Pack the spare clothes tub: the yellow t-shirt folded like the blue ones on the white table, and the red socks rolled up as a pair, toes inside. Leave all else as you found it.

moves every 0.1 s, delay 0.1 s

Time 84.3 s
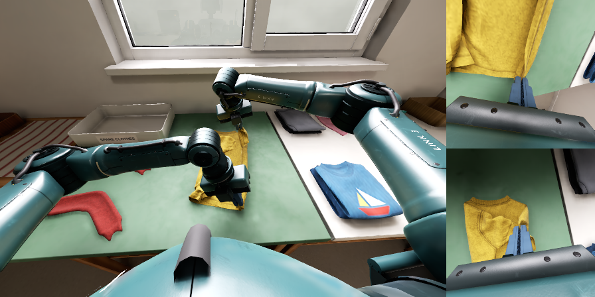C543 R512589371526589537596471502003e567541319 L508604301539592496592461489003e414564297 E492543

R476511502504501495500 L493503500499500492500
R477512502504501495500 L494503501499500492500
R479512502504501495500 L495503501499500492500
R482511502503501495500 L495504500499500493500e485507488
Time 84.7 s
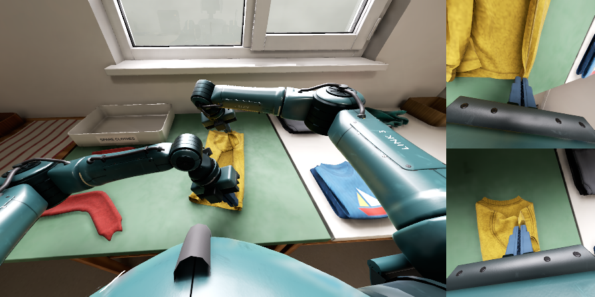C543 R501594372534584542593463499003e553543320 L505605301550587494586450490003e405568292 E492543

R485511502502501495500 L496504500499500493500e487505489
R486512501502501496500 L496504500499500494500
R487513501502501496500 L496504500499500494500
R488511501502500497500 L497503501499500494500
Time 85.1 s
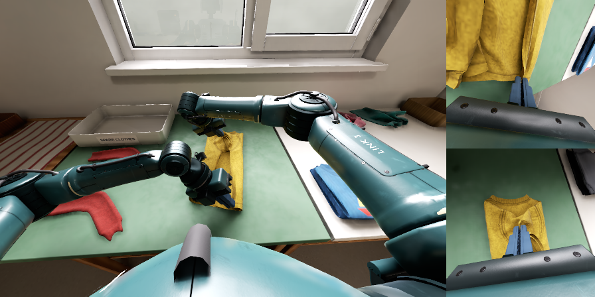C543 R495600373540580544590457495003e542546319 L503607301558581493581442491003e400572287 E492543

R490511501502500497500 L497503501499500495500
R492511501502500497500 L498503500500500495500
R493510501501500497500 L498503500500500496500
R494508501501500498500 L498503500499500497500
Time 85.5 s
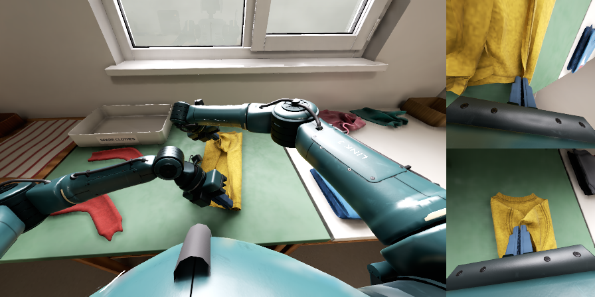C543 R491604373544577546588453494003e534549317 L502609301564576492576435491003e396575283 E492543

R497505500
R499502500 L499501500500500499500
L500500500
hold
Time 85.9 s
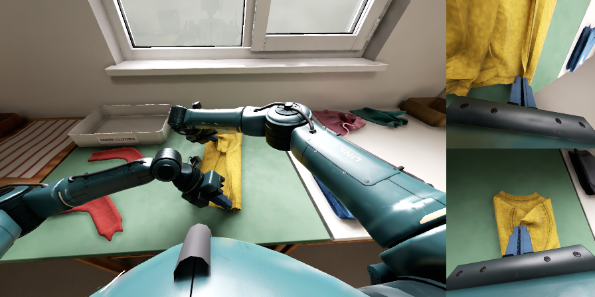C543 R489606373545576546587452494003e531550317 L502609302566575492574433491003e395576281 E492543

hold
R500500500500501500505 L500500500500500500505
hold
R500500500500500499507 L500500500500500500506
L500499500
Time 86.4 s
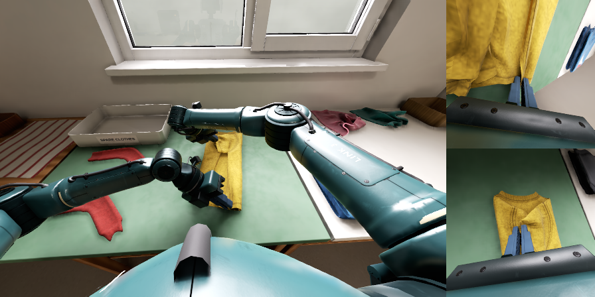C543 R489606373546576546587452493005e531550316 L502609302566575492574433491005e395576281 E492543

R500500500500500500504 L500499500500500500504
hold
R500500500500500500503 L500500500500500500503
L500499500
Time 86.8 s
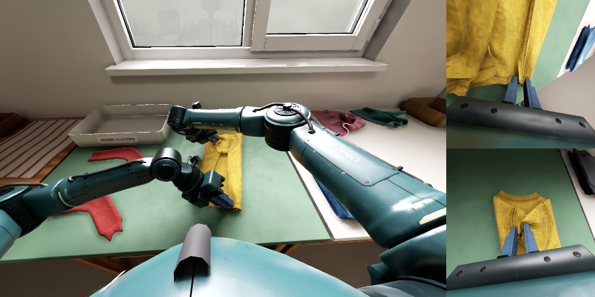C543 R489606373546576546587452493018e531550316 L502609302566574492574433491017e395576281 E492543

L499499500
R498499499 L499499500
R497498499500500500503 L498498500500500500503
R494496498 L496497500
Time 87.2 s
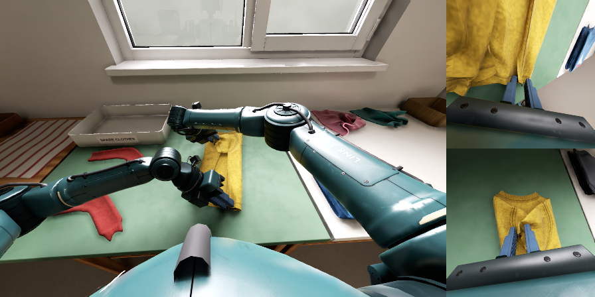C543 R489606373546576546587451493018e530550316 L502608302566575492574433491017e395576281 E492543

R491495496 L493496500
R490493495 L491495500
R492492495 L490494500
R495492495499501503500 L490494500501502502500
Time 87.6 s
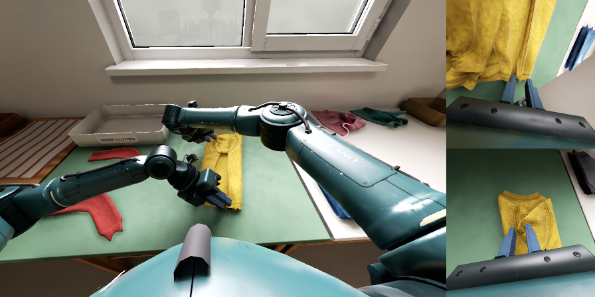C543 R486604372546576546587451493021e528549315 L499607302566575492574433491020e392574280 E492543

R497491494499502505503 L489493500501504505504
R500490494498503508500 L486492501502507508500
R500489493498503510500 L483491501503509510500
R501488492498504511500 L481489501503510510500
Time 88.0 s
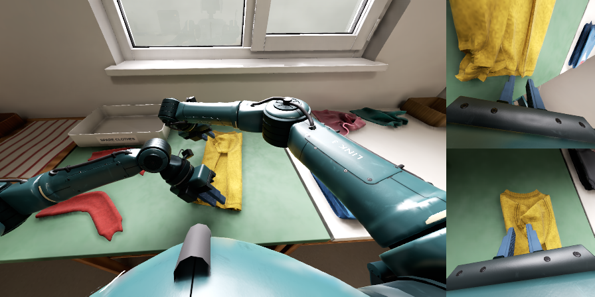C543 R484600369542580544590458492024e530547316 L494604302560579490578439486024e391570281 E492543

R501488491497504511503 L480488501503510510500
R502487490497504511500 L477487501503510511500
R503486489497504511500 L475486500503510511504
R505485489497504510500 L473485501503510511500
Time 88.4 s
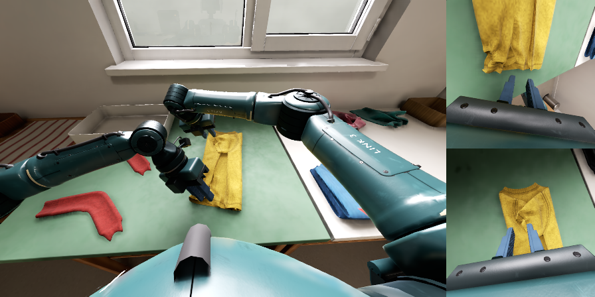C543 R485595365530587539595473488027e539544319 L485599302545588486583452471024e390563283 E492543

R505485489498504510500 L473486501503510510500
R503490493499502507500 L483491500502506506500
L494497500
R500500500499500500500 L499500500500500501500
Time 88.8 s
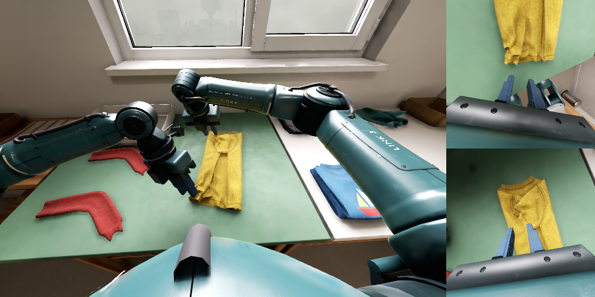C543 R487589361519592535598486484027e548543320 L474593302531594485584465458028e388556283 E492543

hold
B500500499
B501502491
B502506474
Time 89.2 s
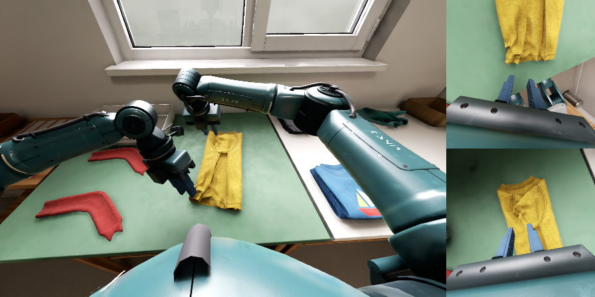C543 R487589361519592534598486483027e547543320 L474593302531594485584466458028e389556284 E492543

R500501500 B503510457
B504512446
B504512445
B503510453
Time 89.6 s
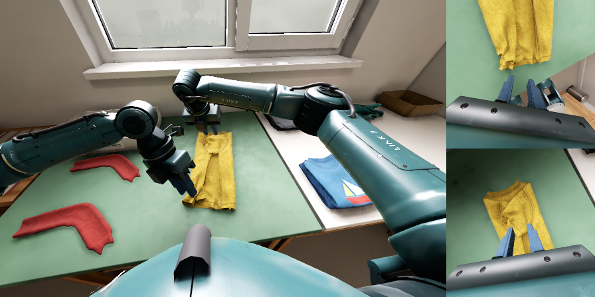C543 R487589361519592534598486484027e547543320 L474593302531594485584466458028e389556284 E492543

B502507469
B501503487
hold
hold
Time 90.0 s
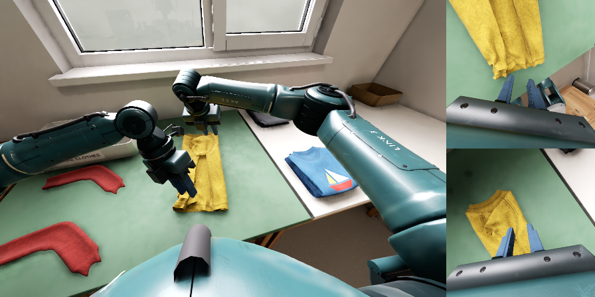C543 R487589361519592534598486484027e548543320 L474593302531594485584466458028e389556284 E492543

hold
hold
R503500496499503502500 L498500500501502500500
R506500491499505504500 L497500500503503500500
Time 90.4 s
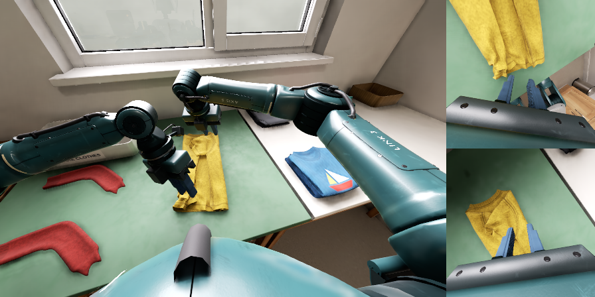C543 R487589361519592534598486484027e547543320 L474593302531594485584466458028e389556284 E492543

R508500488498507506500 L496500500504504500500
R508500487498508506503 L495500500504505500503
R508501486498508506500 L494500500504505500500
R508501484498509507500 L495501499504506500500
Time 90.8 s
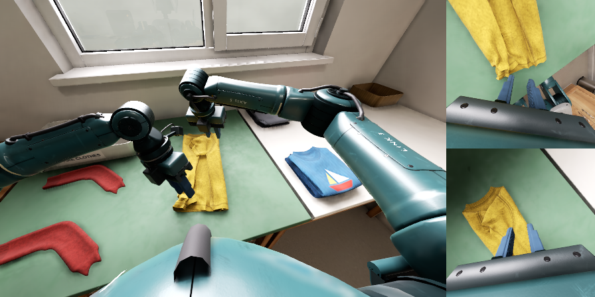C543 R490589356515594530596492474030e553544320 L473593302530595488582468452031e387556282 E492543

R509501483497510508500 L495501499505507500500
R509501483497511508500 L494501500505507500500
R508501482497511509500 L494501500506507499500
R507501480497511509500 L494501499506507499503
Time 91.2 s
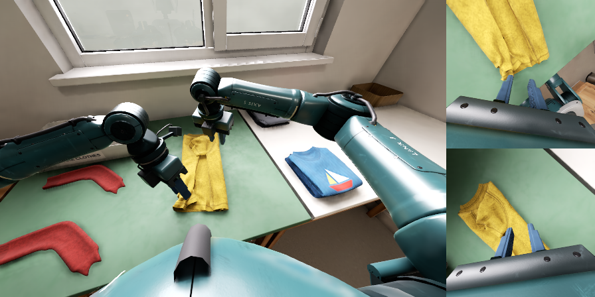C543 R493589349509596525592502461030e561547319 L470593302529595492576472442031e385556280 E492543

R507502479496512509500 L494501499506507500500
R507502479496513510500 L494501500506508500500
R507502479496513510500 L494502500506508500500
R506502478496513510500 L495502499507508500500
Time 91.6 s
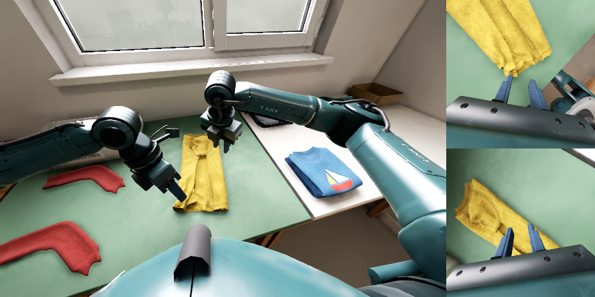C543 R496590340499598520582512444030e570551318 L468594302529596497569477431034e382556277 E492543

R505503478496513511500 L496502499507509500500
R505503478496513511500 L496502500507509500500
R504503479497514511500 L497503500507508500500
R504504479496514510500 L497503500506508499500
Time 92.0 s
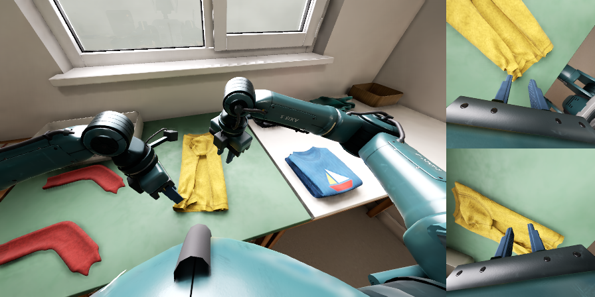C543 R499591330486598516567521429030e578556315 L466595302529596503559485421034e380556274 E492543

R504504479495513508500 L498503499505510500500
R503505479495512506500 L498504500505511501500
R501507480494511505500 L499505499505511501500
R499509480494511504500 L499506499504511501500
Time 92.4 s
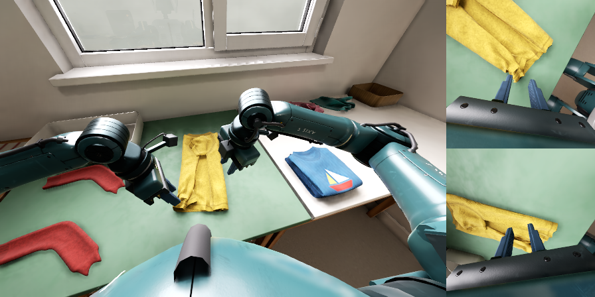C543 R500593321477596514548524416030e585561311 L465596302530595507547492412034e378557272 E492543

R497509481494511503500 L499506500504511501500
R496510482494510503500 L499507500504511501500
R496512482494510503500 L500507499504510500500
R495512483495509503500 L500507499503509500500
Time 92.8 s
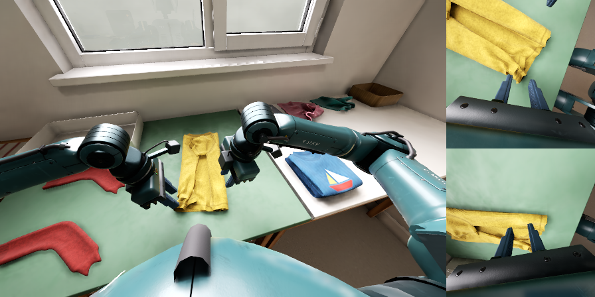C543 R499597312474596509530517406030e586566309 L464599301530595508530499405034e378558271 E492543

R494512484496508503500 L500507499503509501500
R495511486496508503500 L500507499503508501500
R495510487495508503500 L500507499503508501500
R495510488496507502500 L500506499503507501500
